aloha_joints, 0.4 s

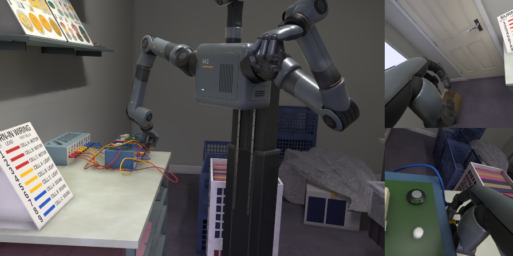R joints 30 111 -112 103 -108 38 5, 33 -603 855, 13 -20 -97, -96 -25 -8, 0, tips 13 38 107, 25 55 109, 6 45 64, -14 43 57. L joints -7 56 56 136 81 -99 13, 393 439 1297, 20 -2 -98, -97 11 -20, 10, tips 18 -28 107, 26 -65 109, 6 -44 75, -13 -40 67. Torso joints 770. Base. Camera 1236 1109 1307, -66 -74 -16, -75 66 4
[-0.125, 0.985, 0.979, 2.380, 1.408, -1.725, 0.220, 0.11, 0.018, -0.028, 0.107, 0.026, -0.065, 0.109, 0.006, -0.044, 0.075, -0.013, -0.040, 0.067, 0.528, 1.937, -1.959, 1.791, -1.886, 0.671, 0.092, 0.00, 0.013, 0.038, 0.107, 0.025, 0.055, 0.109, 0.006, 0.045, 0.064, -0.014, 0.043, 0.057, 0.770, 0.000, 0.000, 0.000]

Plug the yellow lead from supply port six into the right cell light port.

[-0.124, 0.987, 0.976, 2.381, 1.407, -1.724, 0.223, 0.11, 0.017, -0.028, 0.107, 0.025, -0.065, 0.108, 0.006, -0.044, 0.074, -0.013, -0.040, 0.066, 0.527, 1.935, -1.959, 1.787, -1.882, 0.669, 0.085, 0.06, 0.019, 0.030, 0.108, 0.026, 0.063, 0.109, 0.006, 0.044, 0.074, -0.013, 0.040, 0.066, 0.770, 0.000, 0.000, 0.000]
